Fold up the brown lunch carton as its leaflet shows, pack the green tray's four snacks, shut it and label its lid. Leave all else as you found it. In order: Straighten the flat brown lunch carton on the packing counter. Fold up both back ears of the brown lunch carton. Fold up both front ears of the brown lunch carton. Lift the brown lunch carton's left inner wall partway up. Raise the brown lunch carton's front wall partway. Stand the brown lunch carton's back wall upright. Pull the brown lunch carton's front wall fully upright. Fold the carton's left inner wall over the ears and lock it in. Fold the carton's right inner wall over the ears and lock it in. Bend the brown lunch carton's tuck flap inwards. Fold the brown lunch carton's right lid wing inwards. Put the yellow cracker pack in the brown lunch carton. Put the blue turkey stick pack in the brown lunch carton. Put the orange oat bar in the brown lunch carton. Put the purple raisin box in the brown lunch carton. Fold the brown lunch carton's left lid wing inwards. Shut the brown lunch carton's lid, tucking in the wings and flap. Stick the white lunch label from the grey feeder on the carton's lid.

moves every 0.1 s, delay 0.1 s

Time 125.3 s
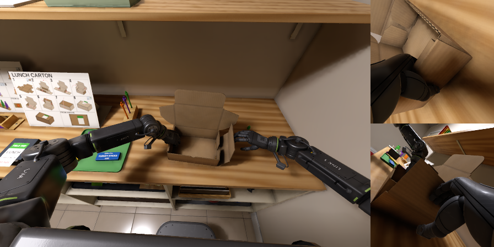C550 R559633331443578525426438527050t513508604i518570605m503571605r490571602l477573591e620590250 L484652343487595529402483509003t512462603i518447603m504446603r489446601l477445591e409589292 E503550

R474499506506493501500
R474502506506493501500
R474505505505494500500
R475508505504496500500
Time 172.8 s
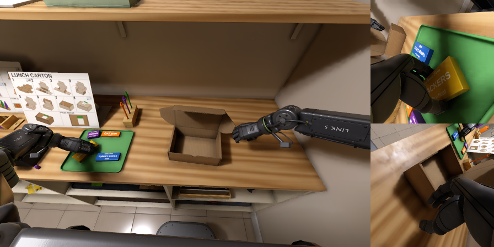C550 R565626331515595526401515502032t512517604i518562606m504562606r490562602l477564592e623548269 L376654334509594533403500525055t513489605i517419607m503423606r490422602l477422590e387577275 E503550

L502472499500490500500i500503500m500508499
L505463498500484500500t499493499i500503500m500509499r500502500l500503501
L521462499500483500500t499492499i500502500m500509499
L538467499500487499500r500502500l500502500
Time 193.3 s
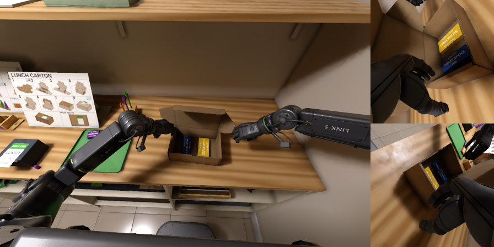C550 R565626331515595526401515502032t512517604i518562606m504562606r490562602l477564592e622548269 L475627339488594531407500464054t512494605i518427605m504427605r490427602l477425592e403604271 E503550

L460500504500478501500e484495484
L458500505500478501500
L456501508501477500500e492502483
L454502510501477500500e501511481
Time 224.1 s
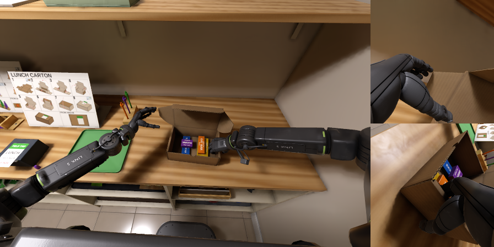C550 R542651329519595523402516514032t512517604i518562606m504562606r490562602l477564592e610568283 L469610352590527534530520407079t513506604i518415605m503415605r490415602l477418589e388591261 E503550

R501511498 L495492513485488492500e498485516
R500507499 L496494509489491494500e500491511
hold
hold
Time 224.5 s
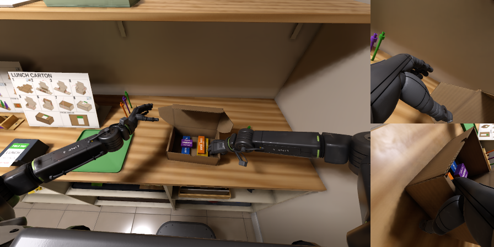C550 R542654330519595524402516514031t512517604i517560605m504562606r490562602l477564592e610569284 L466608357587526542543501410079t513506604i518415605m503415605r490415602l477418589e387587265 E503550

Ri500503501
hold
Ri501504501
Ri501505501
L502499500
L503499499
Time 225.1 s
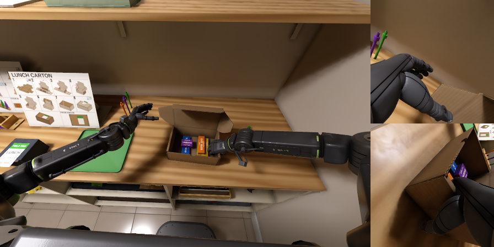C550 R542654330518595524402515514031t512517605i517559605m504562606r490562602l477564592e610569284 L466608357587526542544500410079t513506604i518415605m503415605r490415602l477418589e387587265 E503550

Ri501506501
L502499499
R502504499i501507501
hold
Ri501507501
Rt500505500i501498501m499494500r500495500l500495500 L504501503t500494500i500505500m500505500r500505500l500505502
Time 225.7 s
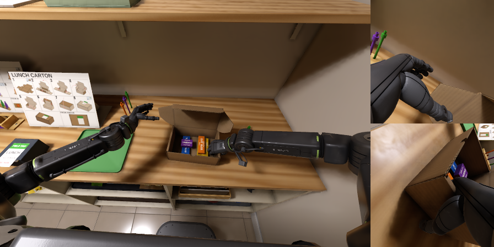C550 R542654330518595524402515514031t512517605i517560605m504562606r490562602l477564592e610570284 L467608357587526542544500410079t513506604i518415605m503415605r490415602l477418589e387587266 E503550

Ri500497501 L512503509t500488500i500510500m500510500r500511500e511511509
Rt500505500i500496501m500494500r500495500 L519505514t500488500i500511500m500512500r500512500l500505502e518518514
Rt500505500i500495500m500494500r500495500l500495500 L523506516499500500500t500495500i500503500m500503500r500505500l500502501e522521515
Rt500504500i501494500m500494500r500495500l500495500 L523506515t500488500i500505500m500504500r500505500l499503500e521520514
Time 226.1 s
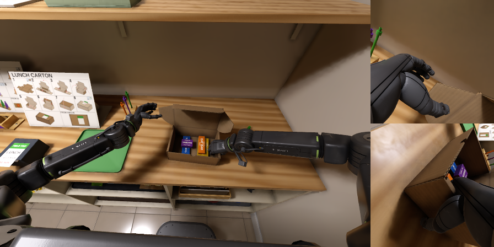C550 R542654330518595524402515514021t512522605i517557606m503555606r490556602l477558592e610570284 L472610361587526542543500410057t513495604i518426606m503426605r490426602l477425592e392592269 E503550

Rt500504500i501494500m500494500r500495500l500495500 L521506512t500497500i500500499r500502500l499501500e519515512
Rt500499500i501494500m500500499r500495500l500495500 L518505509i500503500m500505500r500503500l500501500e515511511
Rt500499500i500494500r500495500l500495500 L516504507t500493500i500503500e513508510
Ri500493499r500495500l500495500 L513503505t500502500i500502500e510506508
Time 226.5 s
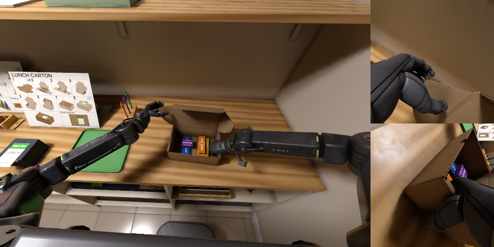C550 R542654330518595524402515514016t512524605i517552606m503553605r490551603l477552592e610570284 L478612365587526542543499410049t513490605i518428605m504429606r490428602l477427592e398596273 E503550

Rt501507498i500495498m500497499r500499499l500495500 Lt500502500
Rt503525490i500489495m500492497r500497499 L504500500
Rt505538479i499480490m501488495r500495498
Rt505536477i499476487m501488495r501493497
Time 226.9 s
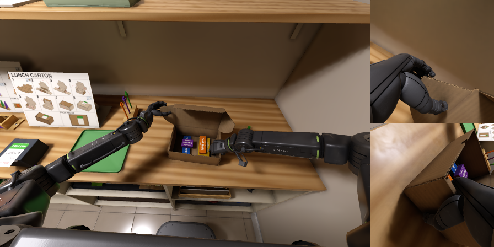C550 R542654330518595524402515514004t514532602i518549605m503549604r489548602l477547592e610570283 L480612366587526542543500410050t513492605i518429605m504430606r490429602l477427592e399597274 E503550

Rt505534478i498476487r501493497
Rr501493497
Rr501494498
hold
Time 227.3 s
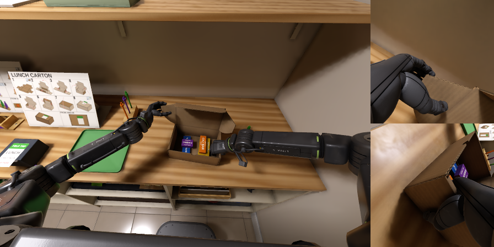C550 R542654330518595524402515514003t514532602i518549605m504548604r490547601l477547592e610570283 L480612366587526542543500410050t513492605i518429605m504430606r490429602l477427592e399597274 E503550

hold
L499500500
hold
hold
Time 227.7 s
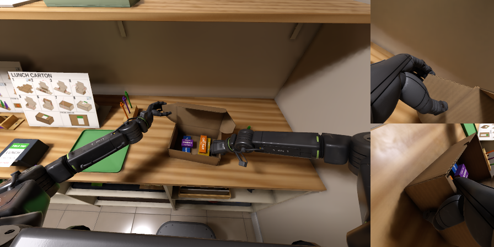C550 R542654330518595524402515514003t514532602i518549605m504548604r490547601l477547592e610570283 L480612366587526542543500410050t513492605i518429605m504430606r490429602l477427592e399597274 E503550

hold
R501503499 L500500499500498500500t500498500i500502500m500502500r500502500l500501500
R501505499 L501500499500497500500t500492500i500508500m500508500r500508500l500507500
R501506499 L501499497500494500500t500488500i500512500m500512500r500512500l500511500
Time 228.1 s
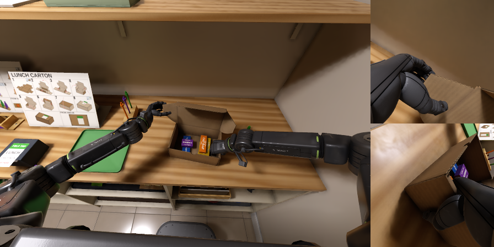C550 R542654330518595524402515514003t514532602i518548604m504548604r490546601l477547592e610570283 L480612366586526543545500411046t513490605i518431605m504432606r490431602l477429592e399598274 E503550

R502507499 L501499495500491500500t500489500i500512500m500513500r500512500l499510500
L501500494500488500500t500489500i500512500m500512500r500512500l499510500
R502507499t505535476i498478489 L502500493500486500500t500492500i500505500m500506500r500502500l500509500
L503500492500485500500t500496500i500505500m500504500r500498500l500505500
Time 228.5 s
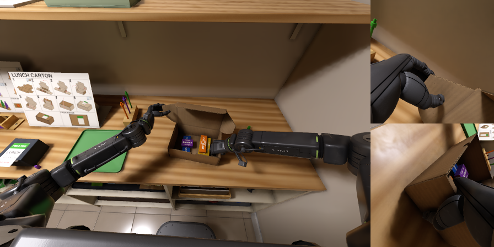C550 R542654330518595524402515514003t514532602i518548604m504547604r490546601l477547592e610570284 L480612365580526554556499417018t513477605i518445605m504446606r490443603l476442592e403602272 E503550

L503499491501484500500i500501500r500499500l500501500
L504500490501483500500t501491497i500507498m500505498r500502499l500502499e519518496
L505500490500483500500t502481493i500512496m500507497r500504499
L507499490500483500500t500499500i500501500m500500499r500507499
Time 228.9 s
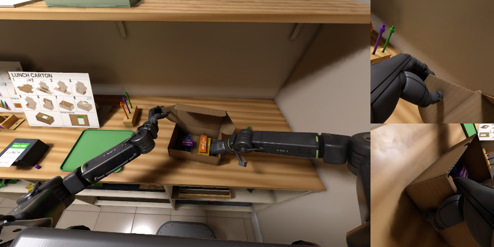C550 R542654330518595524402515514003t514532602i518548604m504547604r490546601l477547592e610570284 L480612362567526569572500430007t513469603i518450604m504450605r490442602l476444592e409609271 E503550

L508499490500483500500i500497501m500499500r500501500l501501500e532523494
L509499491500483500500t500499500i499500500m500502499r500501500e540527490
L510500492500483499500t501490497i500506498m500504499r500503499e545528487
L510500493500484499500t500502500i500501500m500499500r500506500l501502500e546526486
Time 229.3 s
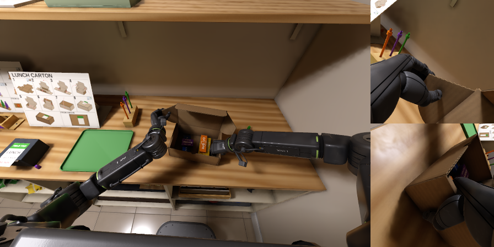C550 R542654330518595524402515514003t514532602i518548604m504547604r490546601l477547592e610570284 L482612360552526581584500446007t513468603i517449605m503449605r490442602l476444592e421617268 E503550

L509500493500486500500t500505502i500499501r500507499l501502500e544521486
L508496492500493500500t499508502r500507499l501502500e531516484
L506493490500500500500t500504501e518511483
L504493489501503499500t500501500r500507498e509508483
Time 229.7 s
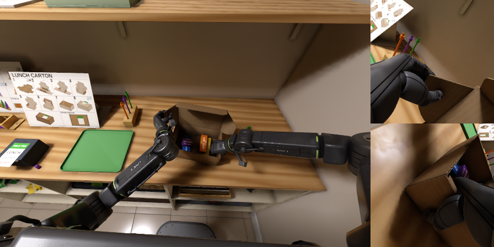C550 R542654330518595524402515514003t515532602i518548604m504547604r490545601l477547592e610570284 L483611357543527586590500456014t513474605i517448606m503447605r489445603l476446592e432623262 E503550

L502495488r500507498e506507484
L502498488501501500500l501500500e506506484
L503499488r501505498e508506484
L505500488l500499500e510506485
